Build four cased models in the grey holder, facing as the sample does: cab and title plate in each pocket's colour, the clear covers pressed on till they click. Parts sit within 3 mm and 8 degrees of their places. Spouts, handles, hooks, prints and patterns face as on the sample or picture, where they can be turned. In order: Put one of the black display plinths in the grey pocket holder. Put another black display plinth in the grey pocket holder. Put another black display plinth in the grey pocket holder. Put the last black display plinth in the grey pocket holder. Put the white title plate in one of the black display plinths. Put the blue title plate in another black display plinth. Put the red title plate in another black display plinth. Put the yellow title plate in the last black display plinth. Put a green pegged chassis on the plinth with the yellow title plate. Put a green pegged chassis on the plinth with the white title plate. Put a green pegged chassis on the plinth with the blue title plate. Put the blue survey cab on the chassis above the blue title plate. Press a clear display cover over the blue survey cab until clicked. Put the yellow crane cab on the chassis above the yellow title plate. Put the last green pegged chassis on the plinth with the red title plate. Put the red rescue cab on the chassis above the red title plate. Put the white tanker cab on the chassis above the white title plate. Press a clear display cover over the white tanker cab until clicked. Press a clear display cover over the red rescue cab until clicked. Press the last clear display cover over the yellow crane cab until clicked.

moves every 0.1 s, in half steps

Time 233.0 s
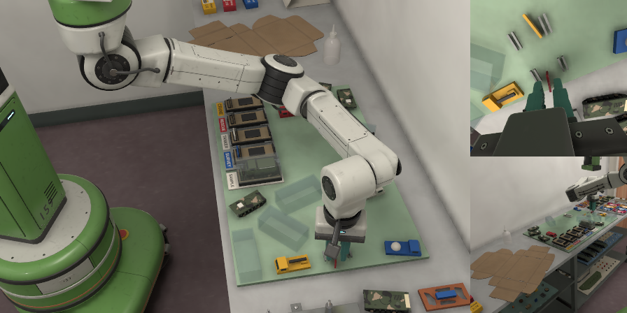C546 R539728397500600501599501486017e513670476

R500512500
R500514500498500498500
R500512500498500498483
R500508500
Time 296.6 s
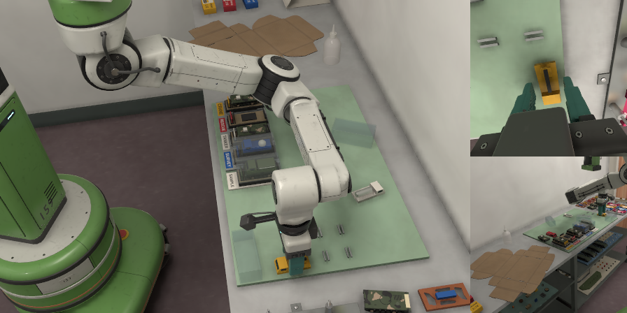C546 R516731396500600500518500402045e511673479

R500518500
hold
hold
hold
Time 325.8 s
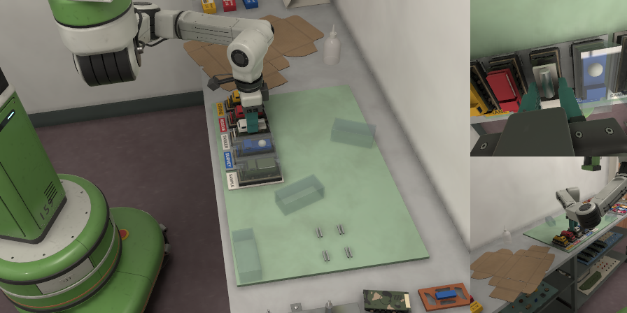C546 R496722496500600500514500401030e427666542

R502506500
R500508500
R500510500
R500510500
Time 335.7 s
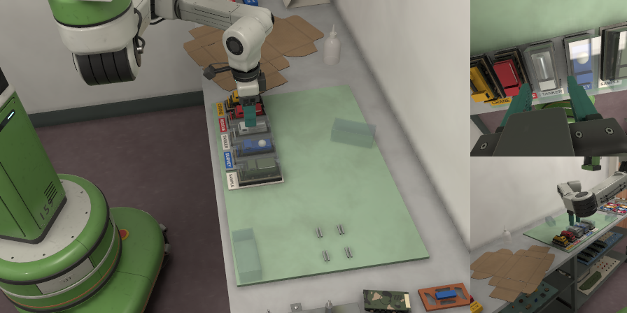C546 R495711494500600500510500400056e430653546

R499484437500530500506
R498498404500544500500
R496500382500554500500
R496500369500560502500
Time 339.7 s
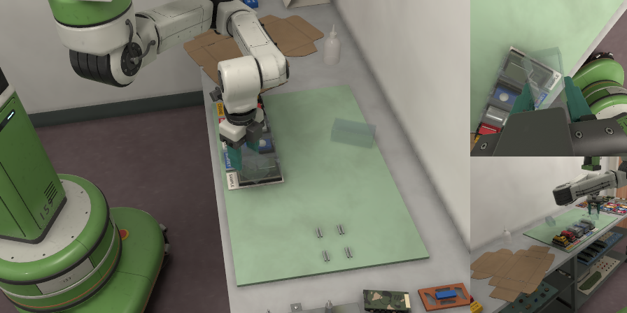C546 R492708454500600500438500421047e478654532

R499500624500450500500e345480573
R499500624502450500500
R499500624502452500500
R501500624502452500500
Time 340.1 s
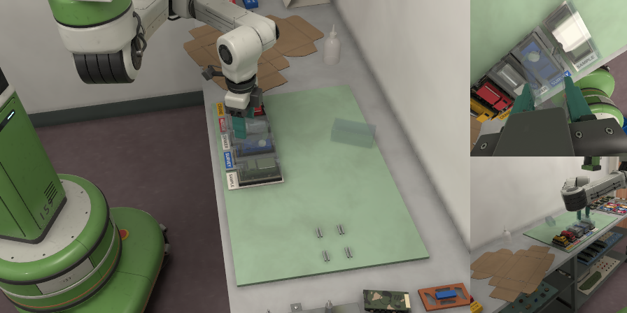C546 R492708481500600500471500404047e445650545

R501498622500452500500
R500498618500454500500
R499500611502456500500e421486499
R499502591502464500500e446486497
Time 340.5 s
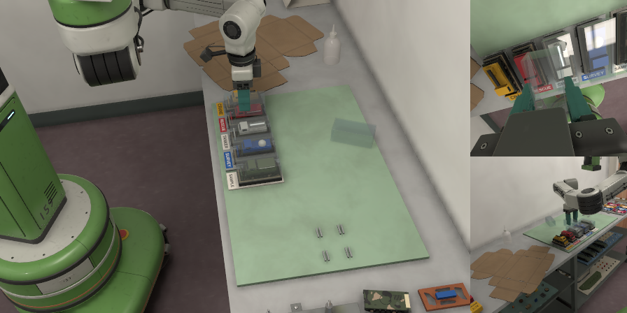C546 R492708506499600500504500400047e422648546

R499506567500474500500
R501518539500484498500
R501526516
R499518504
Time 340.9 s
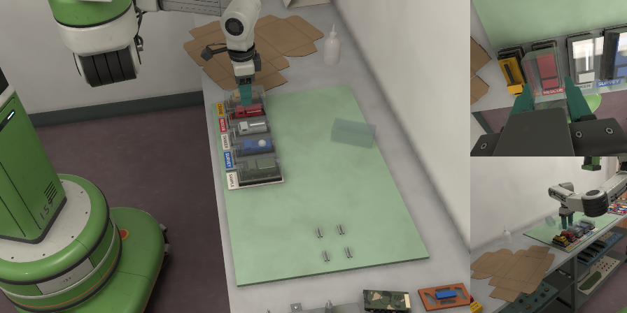C546 R492712513500600500514500401047e416649545

hold
hold
hold
R500506498
R500516498
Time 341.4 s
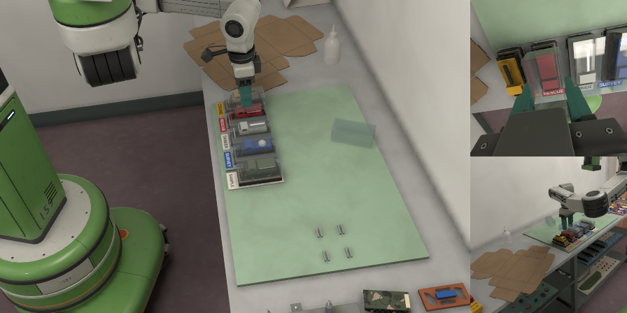C546 R492713513500600500514500401047e416650545

R502526500
R502530500
R500530498
R498528498
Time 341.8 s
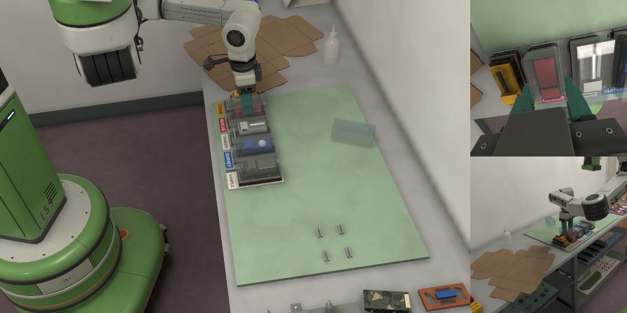C546 R492720513500600500514500401047e416653544

R500522500
R500518500
R500514500
R500510500
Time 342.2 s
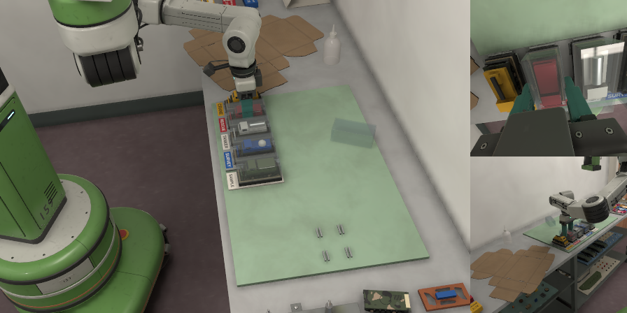C546 R492724513500600500514500401047e416656544

R500506500
R500508500
R500510500
R500512500500500502500
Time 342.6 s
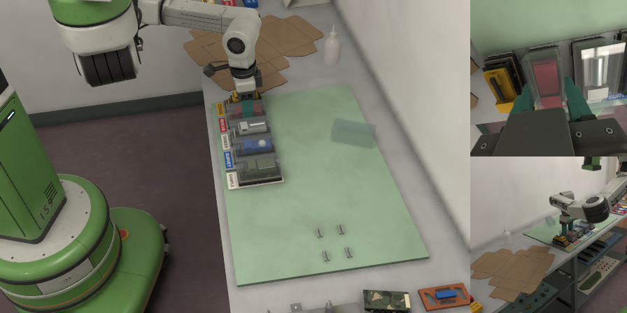C546 R492724513500600500514500401047e416656544

hold
hold
hold
hold
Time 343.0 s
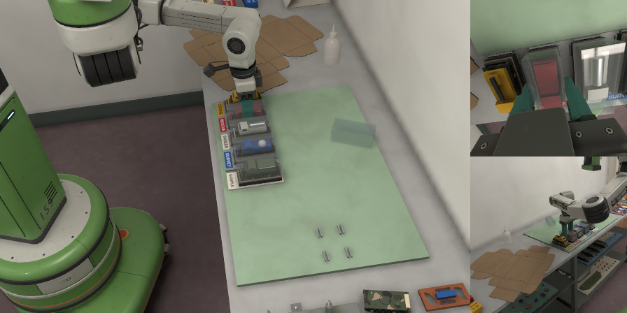C546 R493724513500600500514500401047e416656544

R500506500
R500502500500500502510
R500500500500500502509
hold
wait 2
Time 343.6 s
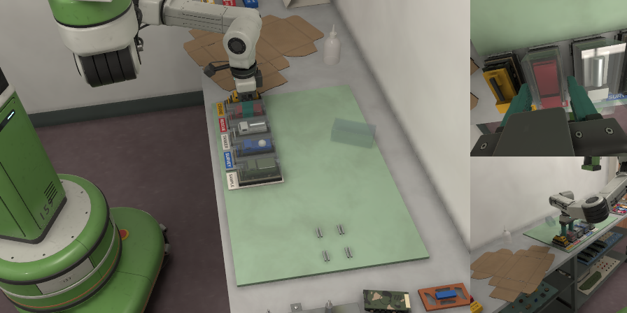C546 R493724513500600500514500401056e417656544

hold
R498496500
R500482500
R500466498
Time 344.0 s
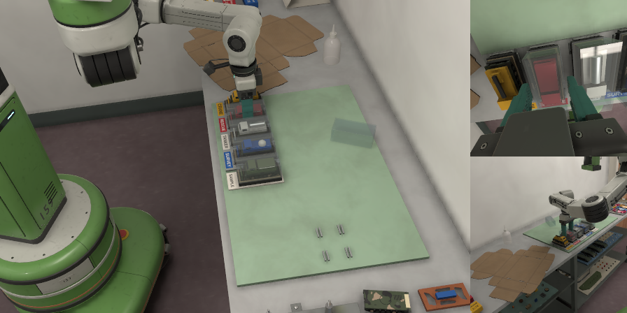C546 R493721513500600500514500401056e417655544

R502454498e507470507
R507452497500502500500e511470508
R526466492500506500500e533480508
R549488484500510500506e557494508
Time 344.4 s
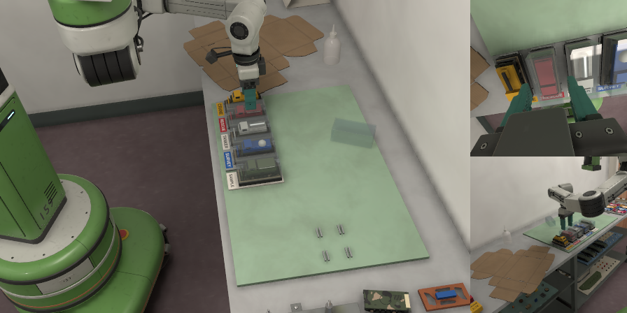C546 R496713511500600500511500401056e420650546

R577498477500514500500e588502505
R598500470500520500500e614500499
R613500467500522500500
R618500465500522500500
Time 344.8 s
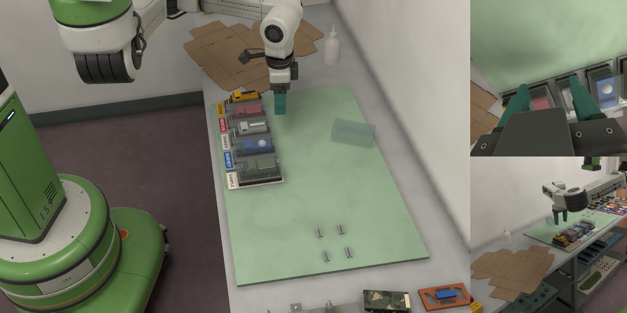C546 R518713505499600500496500400062e443650545

R618500463500524500500
R618500463500524498500e618494465
R618500463500524498500e613490459
R618500465500524498500e606494451
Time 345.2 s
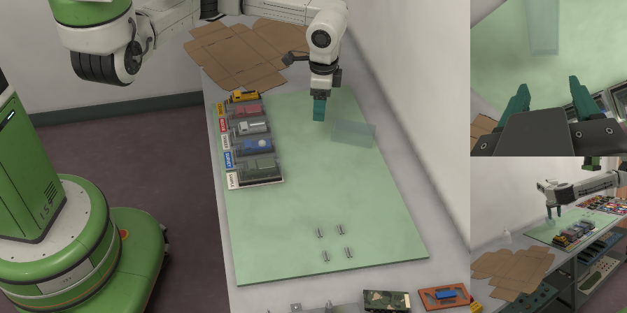C546 R544713497499600500478500402062e469649538

R609510468500522498500e594502447
R592524473500518498500e578508448
R564534483500512498500
R538536490500508498500
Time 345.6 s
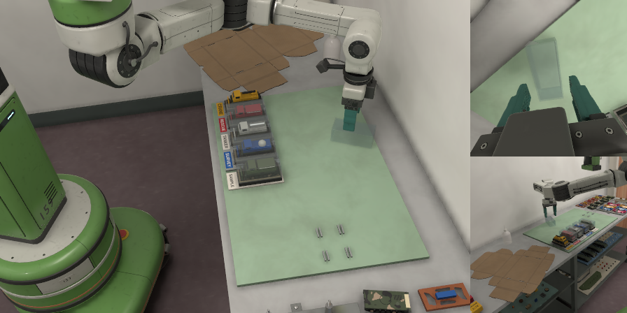C546 R561719492499600500467500406062e486651527

R517524497
hold
hold
R500500502
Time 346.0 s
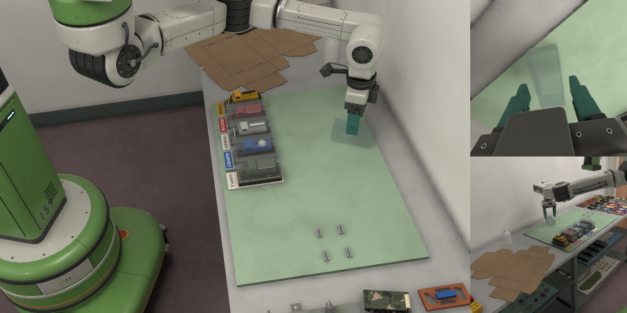C546 R562721491500600500466500406062e488652525

R500502502
R500512500
R500524500498500500500
R500530500
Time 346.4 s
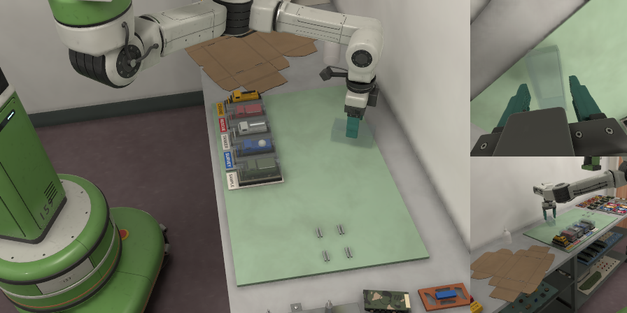C546 R562724491500600500466500406062e488654525

R500530502500500500474
R500518500
R500508500
hold
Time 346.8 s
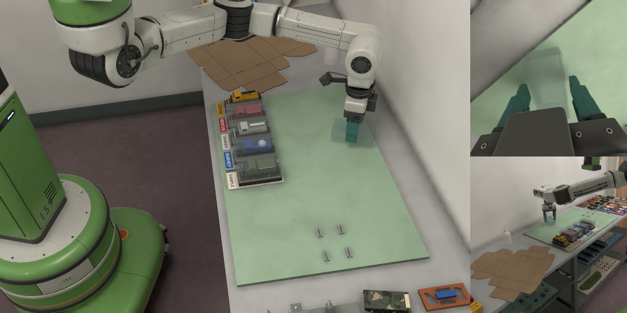C546 R562728492500600500466500406058e488657524

hold
hold
hold
hold
hold
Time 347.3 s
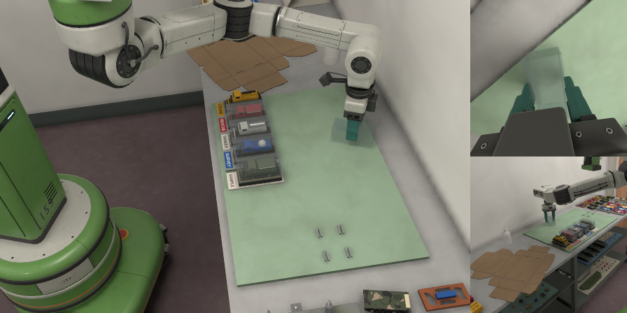C546 R562728492500600500466500406047e488657524

R487480506500496500500
R469456517500494500500e473474530
R442430533500488500500e443464551
R417416545500484500500e420458561
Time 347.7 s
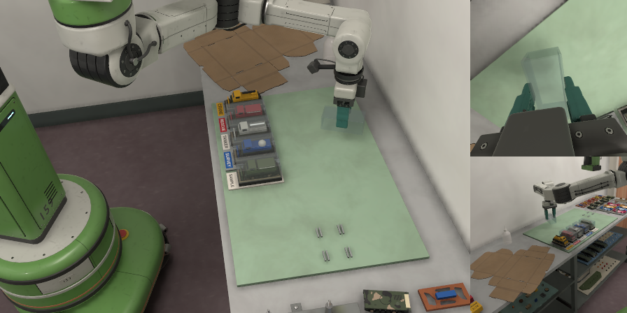C546 R553717497501600500472500404047e481652530

R395426555500480500500e395464565
R384452561500478502500e385480557
R380476562498478502500e376490548
R380492562498478502500e372496537
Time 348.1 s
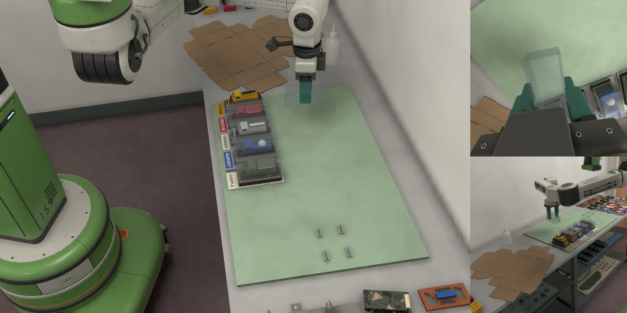C546 R529708510501600500488500401047e457647543

R380498562500476502500e370498526
R380500562500476502500e365502515
R382502563500478502500e365502505
R386502560500478500500e371498494
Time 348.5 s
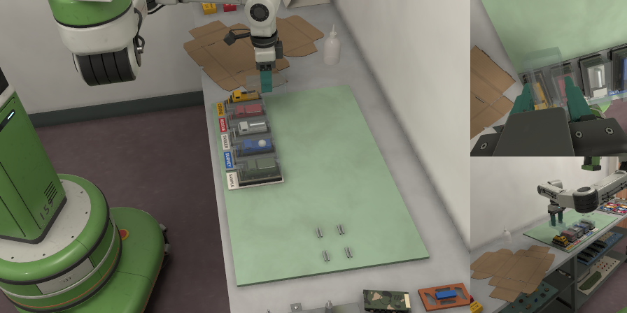C546 R504708523501600500505500400047e428647547

R404502550500482500500
R428504538500486502500
R460518521500492502500
R482526509
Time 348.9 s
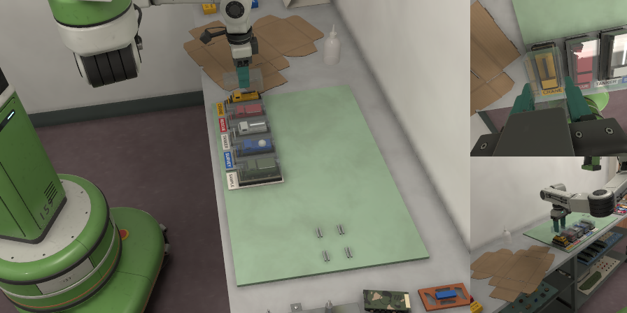C546 R491711530500600500514500401047e409648544

R493518503
R498506502
hold
hold
R500506500
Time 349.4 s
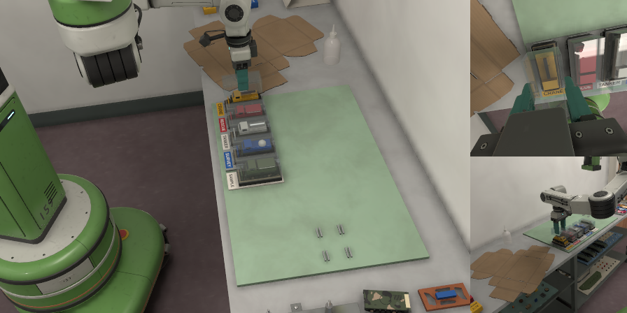C546 R490712530500600500514500401047e409649544

R500516500
R500526500502500500500
R500530500
R500532500
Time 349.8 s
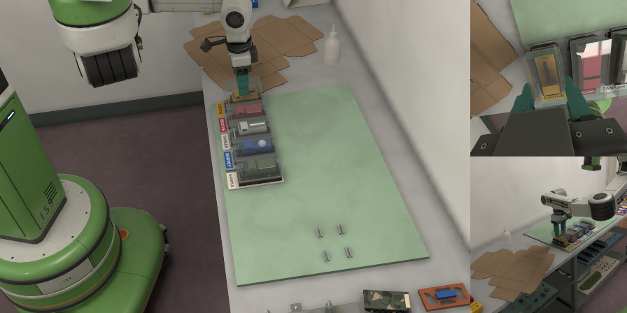C546 R490717530500600501514501401047e409652543

R500528498
R500522500e502508498
R500516500e500502500
R498512500
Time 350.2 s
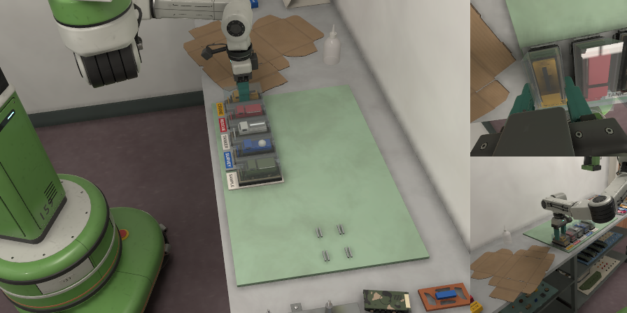C546 R490723530500600501514501401047e409654543

R500510500
R500508500
R500508500
R500510500
R500512500
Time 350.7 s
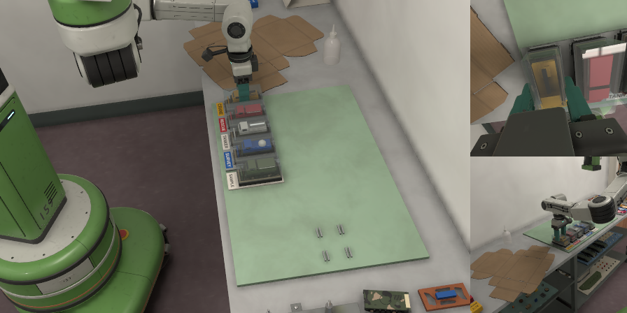C546 R490724530500600500514500401047e409655543

R500514500
hold
hold
R500508500
R500502500500500500510
R500500500500500500509
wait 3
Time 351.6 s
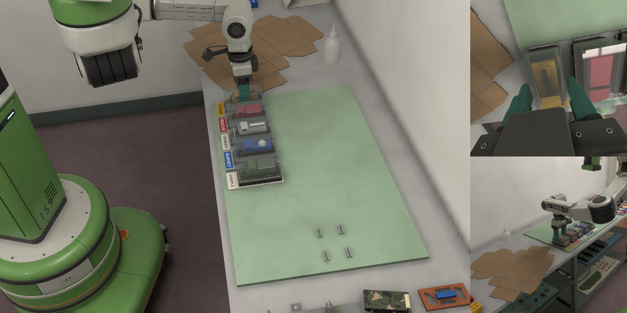C546 R490724530500600500514500401056e409655543

hold
R500498500
R500482500
R500462500
R500436500
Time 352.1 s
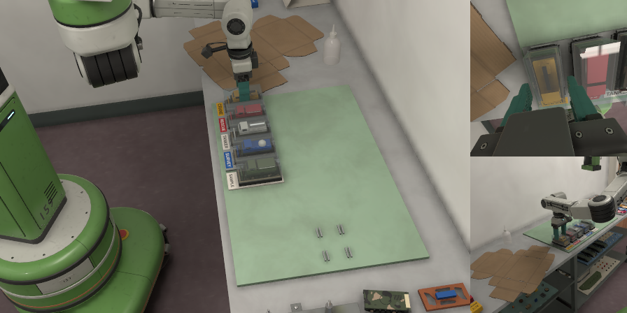C546 R490720530500600500514500401056e409653543

R500422500
R500430500e499458508
R500452500e499466506
R500476498500500500500
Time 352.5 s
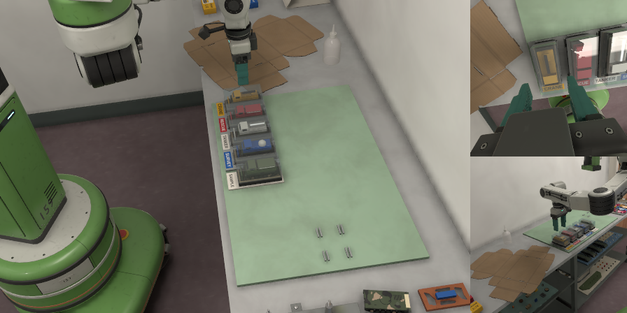C546 R490706530500600500514500401056e409645545

hold
R500500500
hold
hold
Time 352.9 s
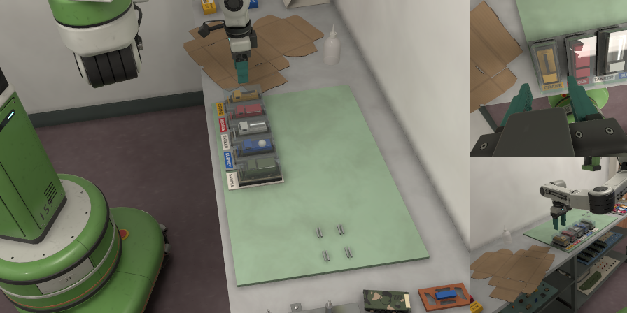C546 R490705530500600500514500401056e409644545

hold
hold
hold
hold
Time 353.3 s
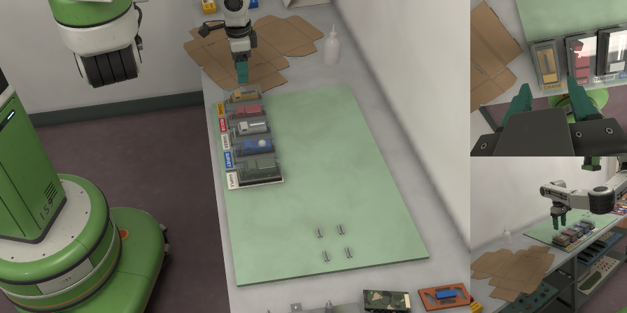C546 R490705530500600500514500401056e409644545

done
